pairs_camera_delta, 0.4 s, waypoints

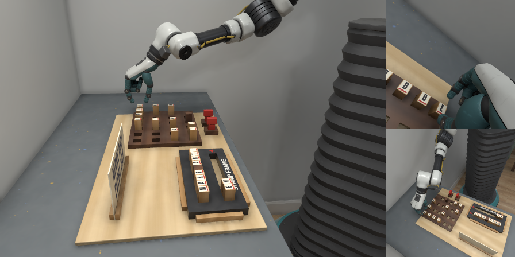R -179 -97 879, -3 89 45, -99 3 -12, 16, tips 15 25 124, 15 69 126, 6 43 74, -9 41 66, -21 39 59. Base. Camera 387, 3 -89 -45

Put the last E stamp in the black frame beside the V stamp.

position x=-1 y=+26 z=+14 grip=-1 thumb thumb_x=+0 thumb_y=+0 thumb_z=+0 index index_x=+0 index_y=-1 index_z=+0 middle middle_x=+0 middle_y=+0 middle_z=+0 ring ring_x=+0 ring_y=+0 ring_z=+0 little little_x=+0 little_y=+0 little_z=+0 | base forward=+0 left=+0 turn_left=+0.0
